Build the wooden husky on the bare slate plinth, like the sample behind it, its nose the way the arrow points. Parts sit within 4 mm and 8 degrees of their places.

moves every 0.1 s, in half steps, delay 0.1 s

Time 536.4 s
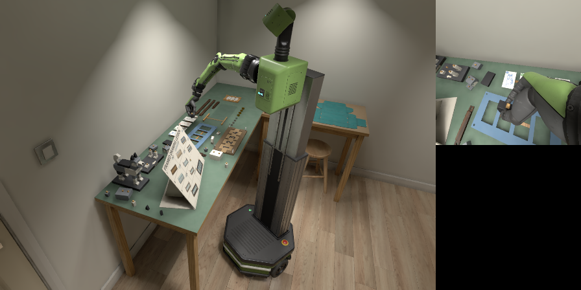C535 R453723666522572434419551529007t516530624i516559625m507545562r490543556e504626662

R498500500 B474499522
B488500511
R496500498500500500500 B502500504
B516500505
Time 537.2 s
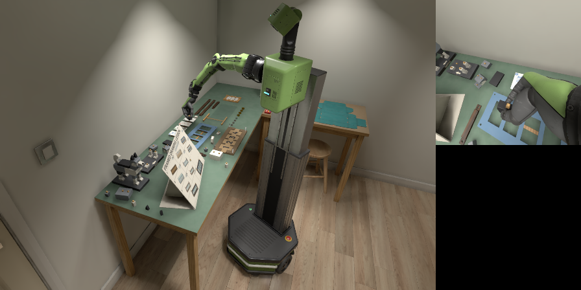C535 R444723653527572436416550521007t516530624i516559625m507545562r490543556e492626650

B562501524
B565501523
B566502524
R500500498 B564502523
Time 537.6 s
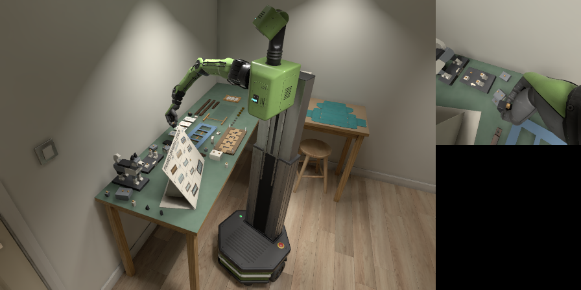C535 R422723628532572438415551516007t516530624i516559625m507545562r490543556e474626631

B559501520
B551501516
R505498505 B541501514
B530501511
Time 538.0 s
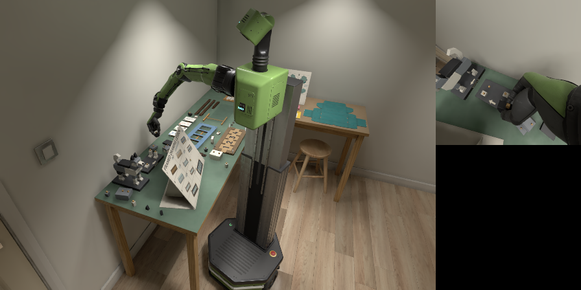C535 R401723599535572441415551511007t516530624i516559625m507545562r490543556e452626606

B517500505
hold
hold
hold
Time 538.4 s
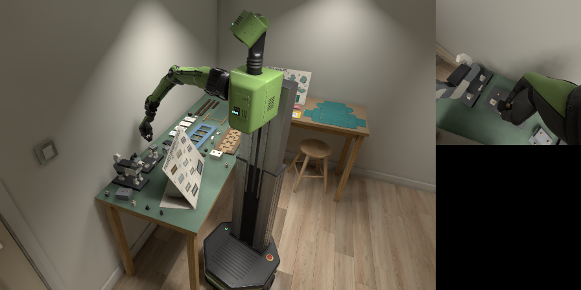C535 R394723589537572441414551509007t516530624i516559625m507545562r490543556e445626597

hold
hold
hold
hold
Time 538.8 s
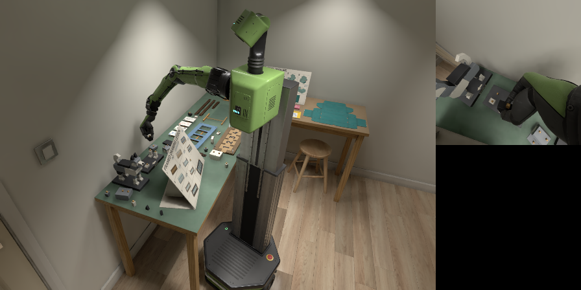C535 R394723590537572441414551509007t516530624i516559625m507545562r490543556e446626598

hold
R497514505507504507500
R493532507514508513500
R490546508519512518500
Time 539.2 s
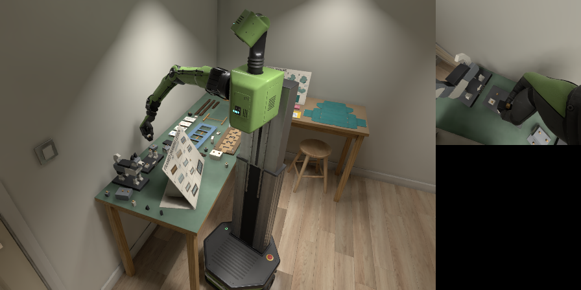C535 R394724591535574442413549510007t516530624i516559625m507545562r490543556e446626598

R491552513524514521500
R493552517528516524500t501510498i501491497
R495546517526516522500
R498532512522514514500
